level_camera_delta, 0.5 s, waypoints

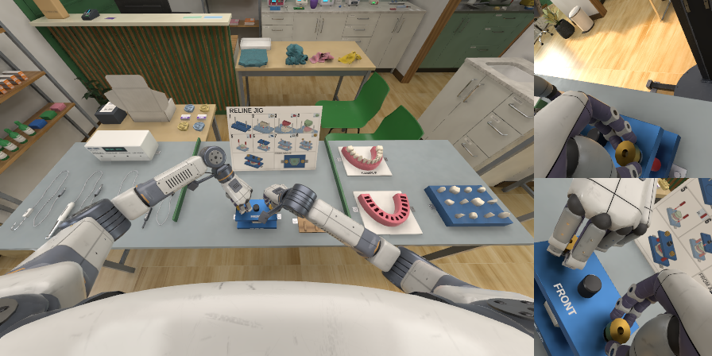R 21 616 307, 0 100 -1, -51 1 86, 19, tips 15 29 124, 24 64 126, 7 64 125, -10 42 56, -22 41 51. L -104 616 306, -1 100 0, -77 0 64, 19, tips 16 -29 124, 24 -62 126, 6 -64 125, -10 -42 56, -22 -41 52. Base. Head 0 54. Camera 713, 0 81 58, 100 0 0

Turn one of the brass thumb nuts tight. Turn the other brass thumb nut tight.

R500500500501579500509t500494500i500505500m500505500r500500501l501499501 L500500501500580499509t500505500i500495500m500495500r500501500l500500501 B500500500 E500500
